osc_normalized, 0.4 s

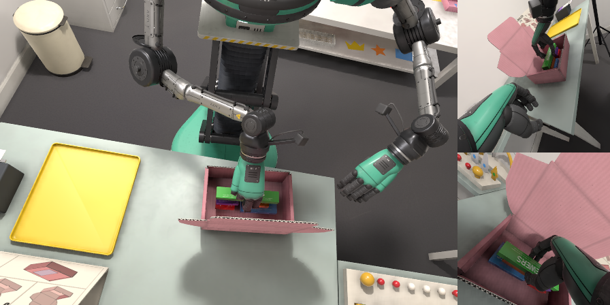R 465 37 824, 0 -1 -100, 100 1 0, 25, tips 15 26 124, 23 66 125, 6 66 126, -10 43 56, -22 41 51. L 416 296 851, 10 -10 -99, -64 76 -14, 26, tips 15 -26 125, 21 -68 125, 4 -67 126, -12 -67 121, -27 -70 109. Base. Camera 680 -75 1524, -43 7 -90, -6 99 10

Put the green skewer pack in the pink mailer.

[0.001, 0.002, -0.051, 0.000, 0.000, 0.000, 0.77, -0.008, -0.088, 0.024, 0.005, 0.052, 0.020, 0.004, 0.035, 0.019, 0.000, 0.000, 0.000, 0.000, 0.000, 0.000, 0.000, 0.000, 0.000, 0.000, 0.000, 0.000, 0.46, 0.000, 0.000, 0.000, 0.000, 0.000, 0.000, 0.000, 0.000, 0.000, 0.000, 0.000, 0.000, 0.000, 0.000, 0.000, 0.000, 0.000, 0.000]
